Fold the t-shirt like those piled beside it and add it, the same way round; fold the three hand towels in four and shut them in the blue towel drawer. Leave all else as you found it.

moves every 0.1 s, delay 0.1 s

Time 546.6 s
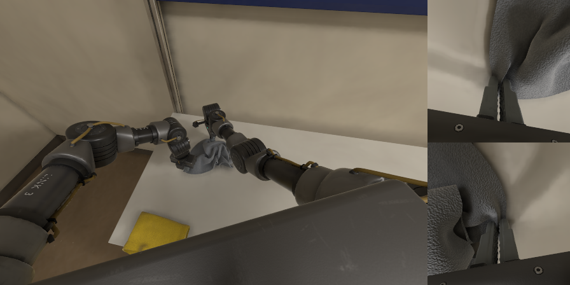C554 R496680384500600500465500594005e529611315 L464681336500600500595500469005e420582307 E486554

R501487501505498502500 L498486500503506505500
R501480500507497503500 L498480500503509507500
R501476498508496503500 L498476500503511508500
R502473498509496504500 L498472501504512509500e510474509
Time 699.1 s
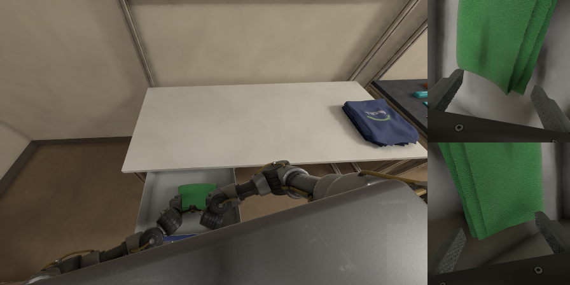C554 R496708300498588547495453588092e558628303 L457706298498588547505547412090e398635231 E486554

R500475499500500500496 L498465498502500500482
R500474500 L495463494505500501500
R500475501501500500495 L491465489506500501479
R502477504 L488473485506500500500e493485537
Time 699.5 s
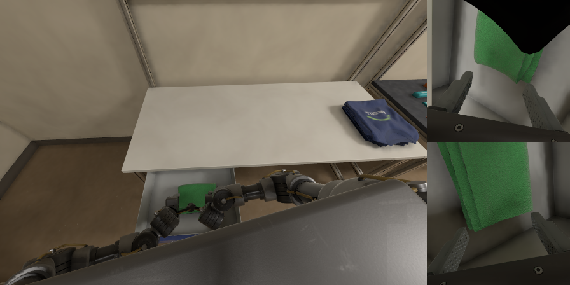C554 R496698300497589546495454588083e564632297 L456693297497586551505551414064e392631237 E486554

R503479506501500500495 L487480482505500500490e506502504
R505478507 L489487478505500501500e514518460
R507475508500500500495 L489493473506499502497e513521437
R509473511 L489498467506499502500e509514433
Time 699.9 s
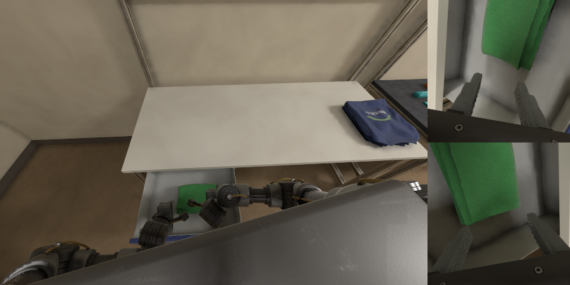C554 R497690302497588547495453588073e570635289 L452685289498583556505556417044e392630239 E486554

R510474513501500500495e512508475 L490501463506499502496e504507438
R511477515 L492502461505499501500e502502438
R512480515 L494502459505500501497e501497438
R513483514 L496501460505500501500e501493440
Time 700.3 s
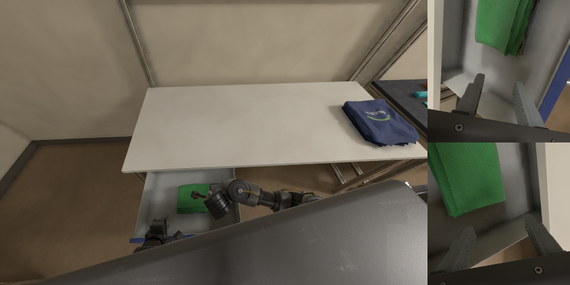C554 R501680308497588547494453588068e575638279 L448685275497579562505562421037e394633215 E486554

R514486512 L498501461505500500500e502490444
R515489512500499500500 L500503465505500500500e503489451
R516491511500498500497 L502506469505500500500e504489460
R518491512 L504514473505500500500e508491465
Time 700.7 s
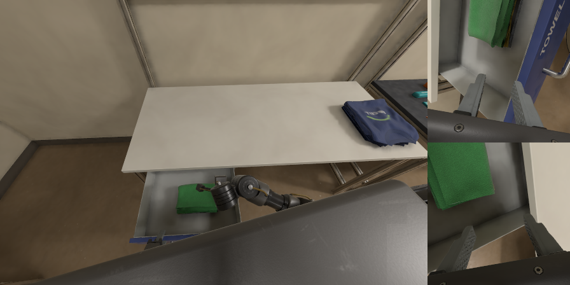C554 R507675313497589546494453588068e578639274 L447686261496575567504567426037e394630194 E486554

R519491512501498500500 L507523475504500500497e512494471
R521492512 L510531477504500500500
R523492512500498500500 L511535480504500500500
R525493512500498500500 L511537485504500501500
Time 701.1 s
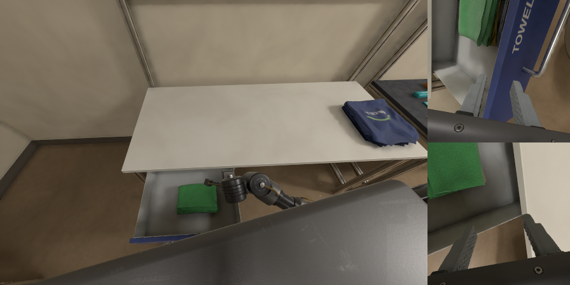C554 R514671317496588547492453588065e584639269 L450695251496570571504571430034e398628182 E486554

R526494512500498500500 L512536489503500500500
R527495511501498500500 L513534493503500500500
R528496511500498500500 L513533495503500500500
R526497510 L512529497502500500500
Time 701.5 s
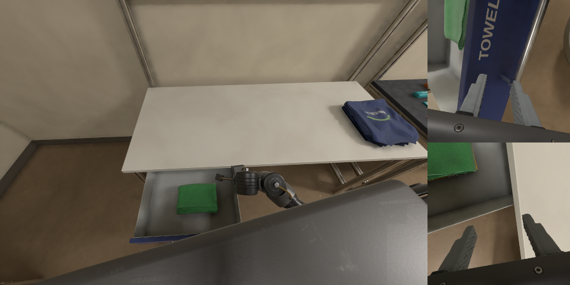C554 R525669322494588546489453588065e590638261 L455709247496566575504575434034e407631182 E486554

R523498508500499500500 L511525498502500500500
R516498506501499500500 L508518499
R511499505 L506512500
L503506500
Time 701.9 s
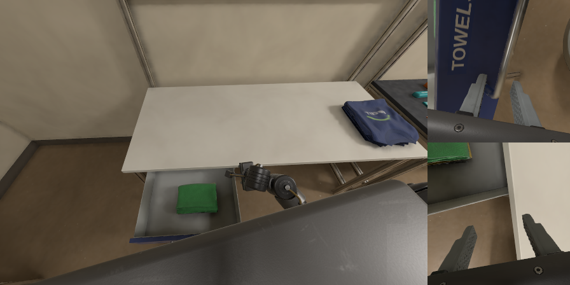C554 R532669325493588546488453588065e591639251 L459718247496564576504577436034e416634183 E486554

R503500502 L501503501500500500500
L500501500
hold
hold
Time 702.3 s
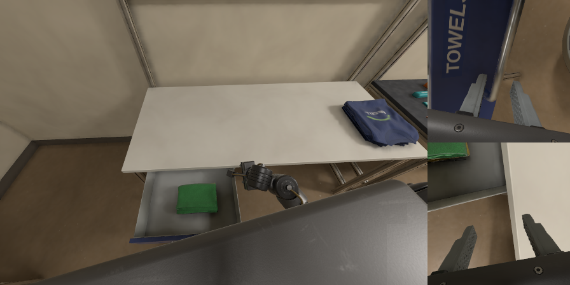C554 R534669325493588546487453587065e591638250 L459719247496564576504577436034e418635183 E486554

L500503504501500500500
L501506508502500500500
L501509513504500501500
L502511515504500501500
L501511515504500500500
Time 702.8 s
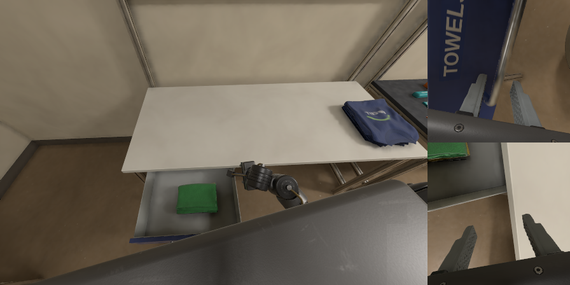C554 R534669325493588546487453587065e592638250 L460721249496562578504578438034e420636185 E486554

L502508512503500500500
L501505506
hold
hold
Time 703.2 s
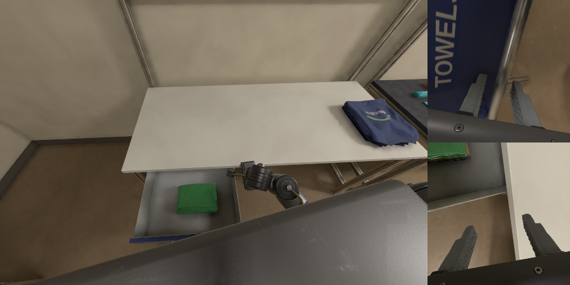C554 R534669325493588546487453587065e592638250 L460725254495559581504581441034e425638189 E486554

hold
L499500500500500500494
hold
L500500500
L500500500500500500494
